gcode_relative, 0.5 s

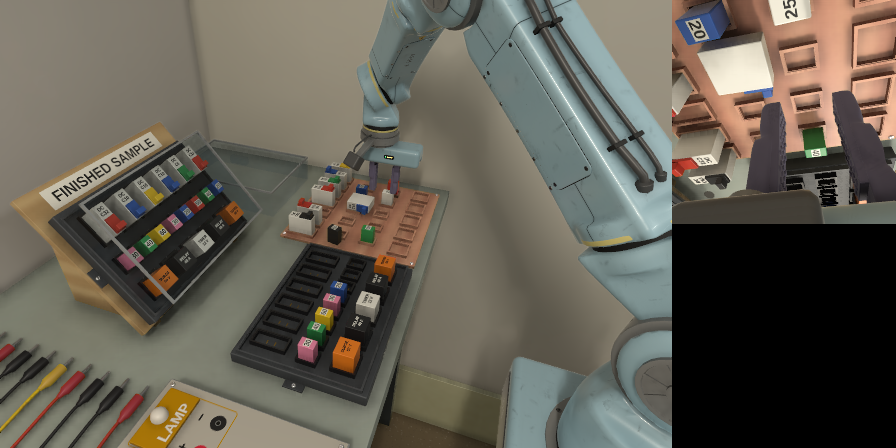R 466 -374 929, 0 1 -100, -100 -3 0, 29. Base. Camera 265 350 1351, 30 -77 -57, -93 -37 1

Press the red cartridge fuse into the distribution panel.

G91 G1 X3.3 Y-71.5 Z-8.8 A0.1 B0.1 C-0.4 S31.8
